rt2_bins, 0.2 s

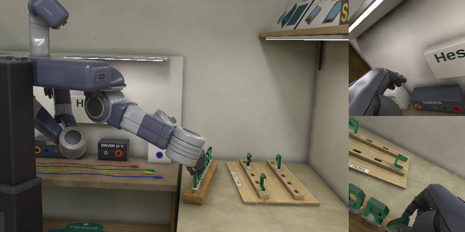R 356 -412 988, 21 -4 -98, 24 -97 9, 1, tips 15 35 124, 16 57 125, 7 44 67, -10 42 59, -22 40 53. L 387 229 1182, 34 20 -92, -53 -77 -36, 96, tips 15 12 123, 21 -106 124, 4 -106 125, -13 -107 122, -28 -104 102. Base. Camera -951 -915 1462, 89 41 -19, 42 -91 3

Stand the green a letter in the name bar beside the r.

0 127 128 132 128 128 128 255 128 128 128 128 128 128 128 128 128 128 128 128 128 128 128 128 128 128 128 128 128 0 128 128 128 128 128 128 128 128 128 128 128 128 128 128 128 128 128 128
